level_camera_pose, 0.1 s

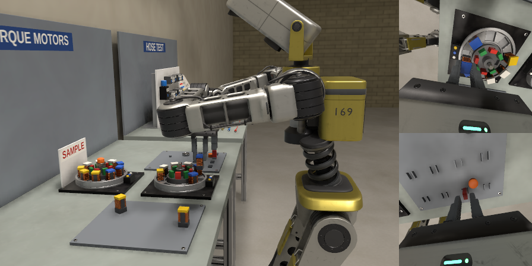R 55 368 1476, 0 100 0, 17 0 99, 21. L -4 324 1162, 0 100 0, -98 0 18, 22. Base. Camera 422, 0 21 98, 100 2 0
R514592619500600500517500599021 L499581541500600500402500518022 B500500500

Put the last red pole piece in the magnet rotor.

R514595619 L499586541500600500402500518000
